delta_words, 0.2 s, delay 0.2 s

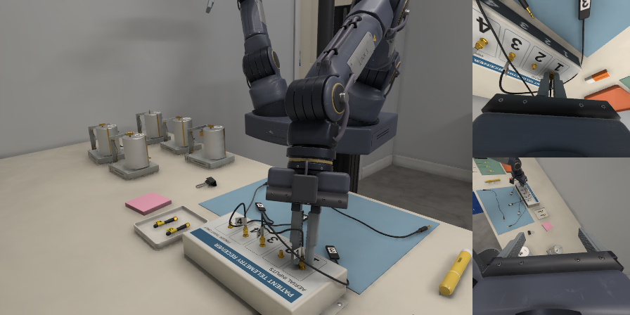R -127 -125 1022, -11 59 -80, -90 -40 -17, 110. L 83 288 414, -13 92 -37, 94 0 -33, 8. Camera 346, -1 32 95, 100 4 0

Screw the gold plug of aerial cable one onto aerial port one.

R near 1 tipaway 0 L down 1 near 2 cw 48 close 2
